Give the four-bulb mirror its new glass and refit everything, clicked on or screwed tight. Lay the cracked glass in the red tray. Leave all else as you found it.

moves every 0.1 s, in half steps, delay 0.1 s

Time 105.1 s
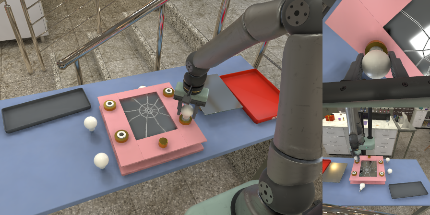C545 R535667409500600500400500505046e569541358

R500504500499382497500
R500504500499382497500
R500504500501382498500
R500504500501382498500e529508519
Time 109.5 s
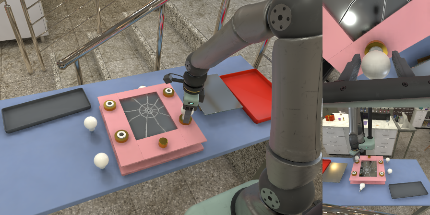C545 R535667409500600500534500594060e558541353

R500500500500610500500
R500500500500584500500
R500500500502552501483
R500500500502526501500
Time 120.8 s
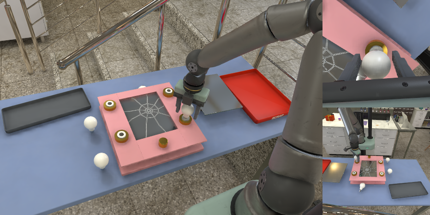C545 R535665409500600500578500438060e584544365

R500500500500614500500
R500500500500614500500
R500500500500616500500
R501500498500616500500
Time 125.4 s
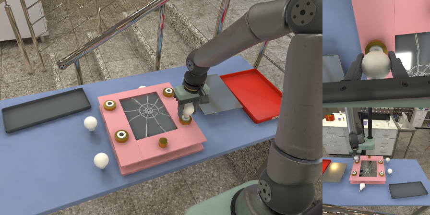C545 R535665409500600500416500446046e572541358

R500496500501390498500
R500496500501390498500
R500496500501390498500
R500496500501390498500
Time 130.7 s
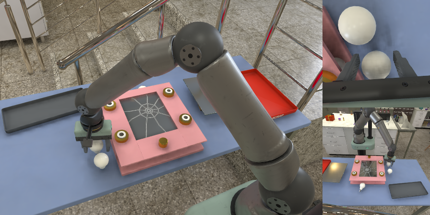C545 R456684378500600499401500487064e521564359

R500494500
R500474500
R500452500
R500440500
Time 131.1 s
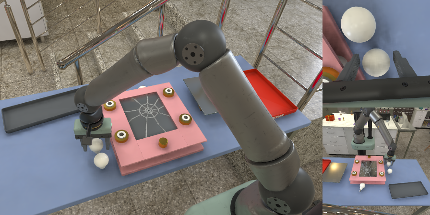C545 R456680378500600499401500487064e522563359

R506436502
R534444512500498500500
R565456526500496500500
R587474535500494500500
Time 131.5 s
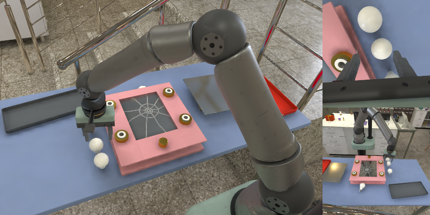C545 R464666381500600499401500486064e532554356

R597490537500492500500
R599496538500490500500
R599496538500490500497
R599498538501490498500
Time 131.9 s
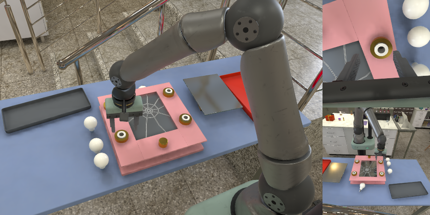C545 R485664389499600499402499479061e546547356

R598498540501490498500
R598496540500490500500
R601496539500490500500e556484502
R599496538501490498500
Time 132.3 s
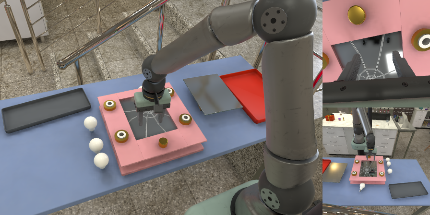C545 R507664398499600500404499471061e558542356

R599498538501490498500
R597498537499492497500
R593496537498492499500
R573498529500494500500
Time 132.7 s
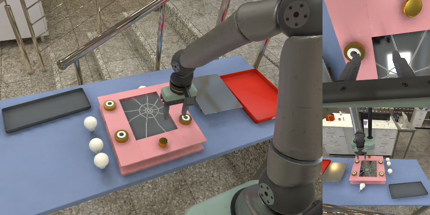C545 R528663406500600499406500465061e567540355

R550498519501496498500
R525498508501496498500
R507500503
hold
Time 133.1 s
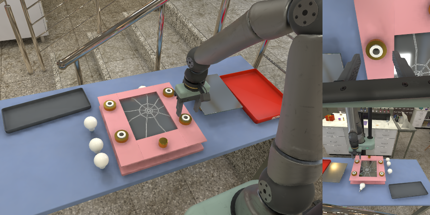C545 R535663409500600500407500462061e569540355

hold
R499522502
R498544504500502500500
R498550504
R500542500
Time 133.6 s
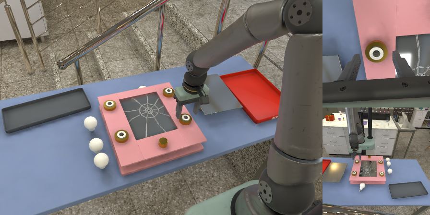C545 R535668409500600500407500463061e568542359

R501524498
hold
hold
R498498499500500500460
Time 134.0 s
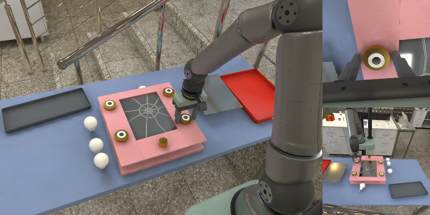C545 R535673409500600500407500463061e567544363

R497500501500500500460
R499500502500500500460
R499500502500500500490
R499500502500500500490
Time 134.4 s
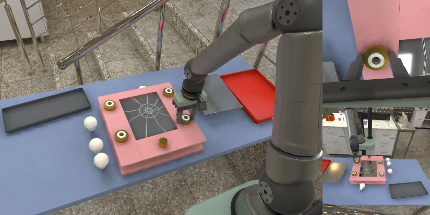C545 R535673409500600500407500463047e567544363

R500496500500500500490
R500490500
R500484500
R500482500
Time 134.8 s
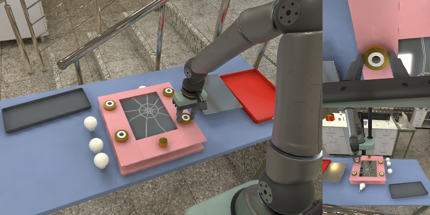C545 R535672409500600500407500463047e567543362

hold
R500496500
hold
hold
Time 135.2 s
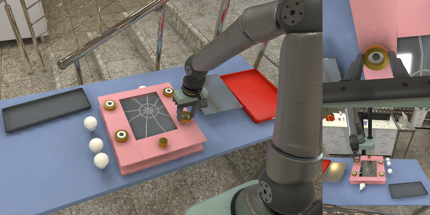C545 R535670409500600500407500463047e567542360

R484482496
R465466491
R431472484
R410490481
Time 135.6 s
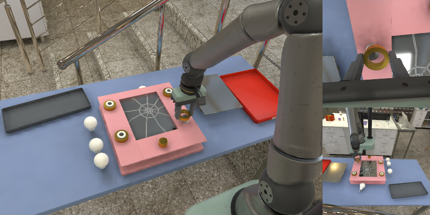C545 R531666408500600500407500463047e567541358

R398498478
R397500476
R399500477
R399502477
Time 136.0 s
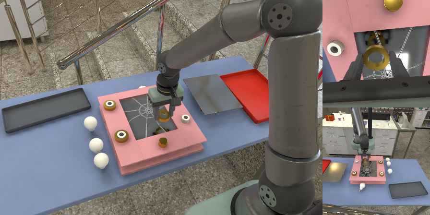C545 R507665403501600500407501463047e555545359

R397500476
R398500478e453526513
R398500478e451528512
R399500477e447530508
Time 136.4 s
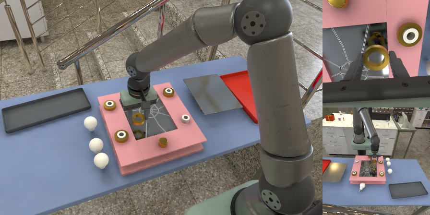C545 R488665398501600500407501463047e547549361

R397500476
R399500477
R399500477
R401504477
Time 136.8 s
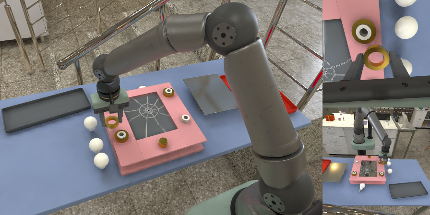C545 R463665392501600500407501463047e531559362

R408522480
R423542482
R455556489
R484562497
